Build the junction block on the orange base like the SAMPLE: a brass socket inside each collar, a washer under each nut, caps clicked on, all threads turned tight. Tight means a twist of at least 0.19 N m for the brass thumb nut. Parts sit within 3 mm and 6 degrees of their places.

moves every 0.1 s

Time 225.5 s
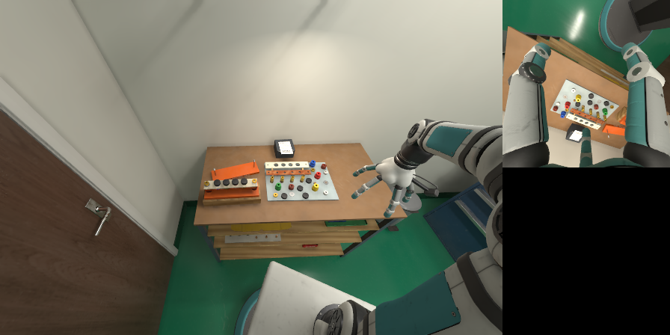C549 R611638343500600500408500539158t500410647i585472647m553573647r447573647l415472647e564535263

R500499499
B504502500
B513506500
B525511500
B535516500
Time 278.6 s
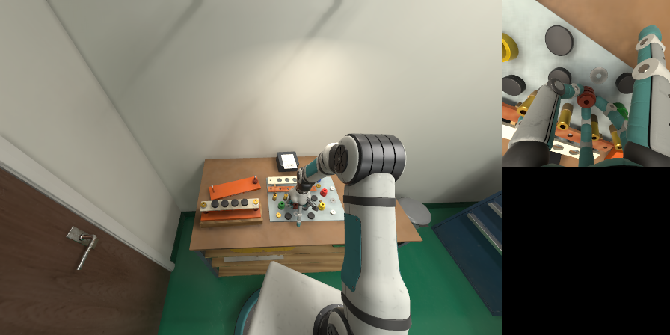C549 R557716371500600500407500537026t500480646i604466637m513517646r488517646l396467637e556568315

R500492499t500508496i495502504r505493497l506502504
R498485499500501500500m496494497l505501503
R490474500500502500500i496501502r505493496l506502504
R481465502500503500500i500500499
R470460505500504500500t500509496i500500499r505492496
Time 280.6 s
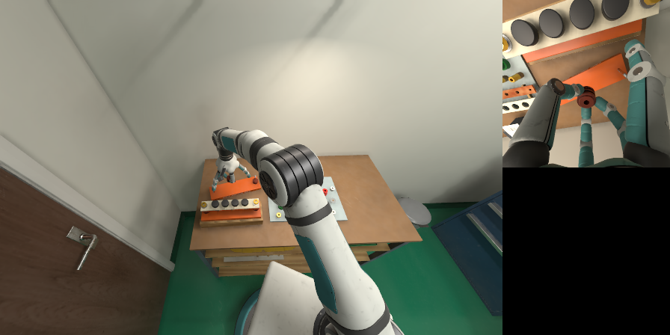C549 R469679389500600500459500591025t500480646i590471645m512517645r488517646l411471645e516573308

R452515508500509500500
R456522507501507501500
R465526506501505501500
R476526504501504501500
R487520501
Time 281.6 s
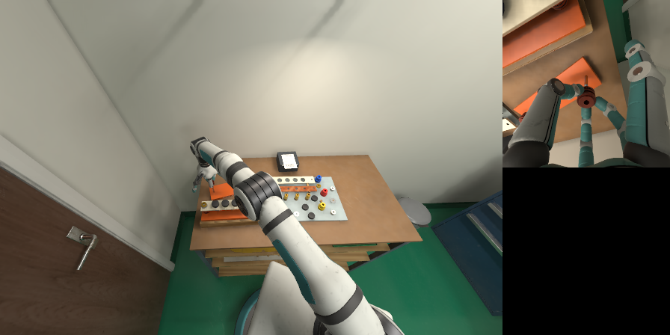C549 R446694393500600500472500596025t500480646i590471645m512517645r488517646l411471645e503600314

hold
hold
R501501498
R501504498
R501505498
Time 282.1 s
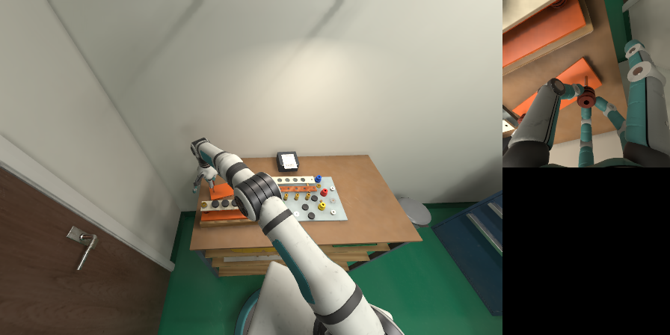C549 R446696393500600500472500596025t500480646i590471645m512517645r488517646l411471645e503601314

R501505498
R501507498
R501509498
R501513499
R501516499
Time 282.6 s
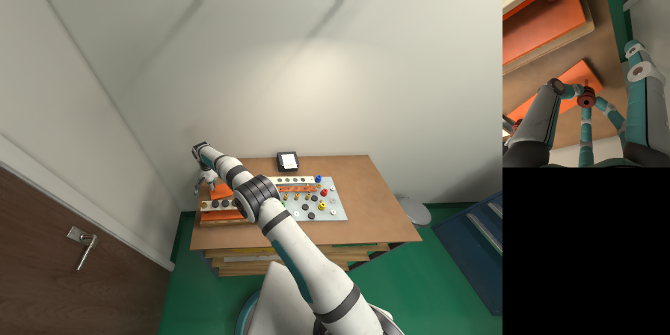C549 R446701393500600500471500596025t500480646i590471645m512517645r488517646l411471645e503604315

R501518498
R501518498
R501517498
R501515498
R501510499
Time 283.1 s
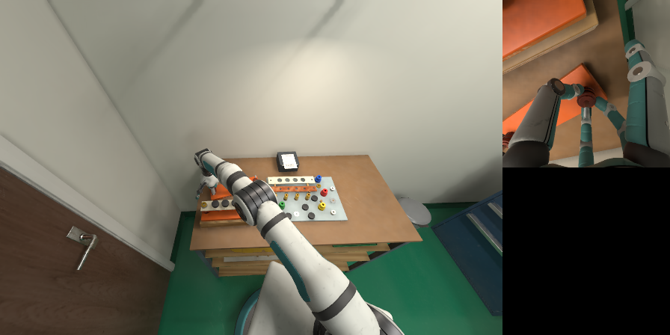C549 R446712393500600500472500596025t500480646i590471645m512517645r488517646l411471645e502611315

R501506498
R501502498
hold
hold
Rt500508496m495494496r504493496
R501498499t500503499m498498499r502497499
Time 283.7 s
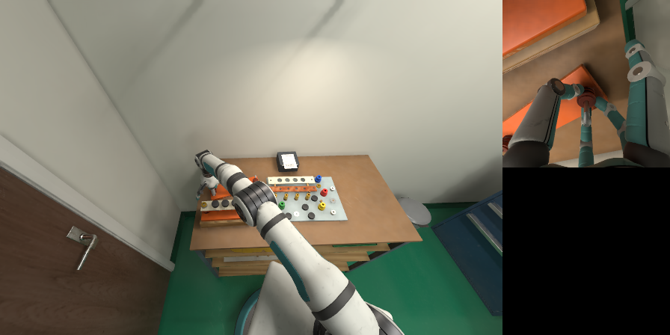C549 R446713393500600500472500596025t500480646i590471645m512517645r488517646l411471645e502613316

Rt500499500m501500500r500501500
R501498498m501501500r500501500
Rr500501500
Rt500500499m500501500r499501500
R501496498t500497500m502503500r498502500
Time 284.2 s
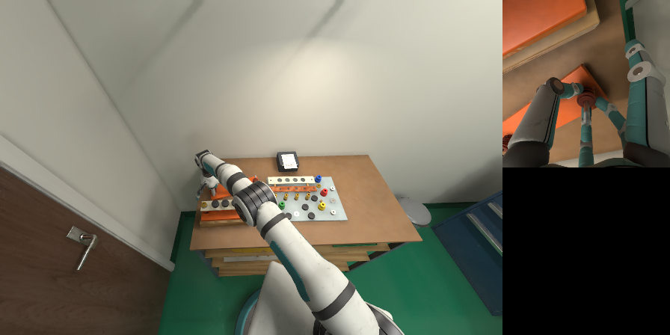C549 R446713393500600500472500596029t500478646i590471645m513519646r487519647l411471645e502613316

R501494498t500492500i508497496m504505500r496505499l492497496
R501489499i513496492m504505501r496505500l487496492
R501485499i513496492l484495489
R505479498500501500500t500498501i512496491l485495489
R511478498i511496491
